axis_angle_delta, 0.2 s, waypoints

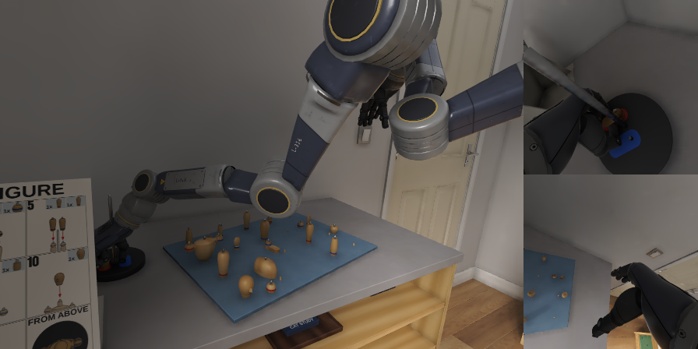R 507 -64 369, 0 0 -100, 100 0 0, 96, tips 15 -12 123, 21 106 124, 4 106 125, -13 107 122, -28 104 102. L 418 649 11, 13 4 -99, 25 -97 0, 10, tips 19 -29 106, 18 -63 108, 6 -45 63, -10 -43 56, -22 -42 52. Base. Camera -250 414 394, 95 -20 -22, -19 -98 4

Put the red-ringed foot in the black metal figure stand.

right position: 0.0 0.0 0.0; rotation: 0.74 -0.67 -0.01 0.1
left position: 0.0 0.0 0.0; gripper: 1.4; thumb: 0.0 0.3 0.0; index: 0.0 -0.3 0.0; middle: 0.0 0.0 0.0; ring: 0.0 0.0 0.0; little: 0.1 0.0 0.1
base: 0.0 0.0 0.0
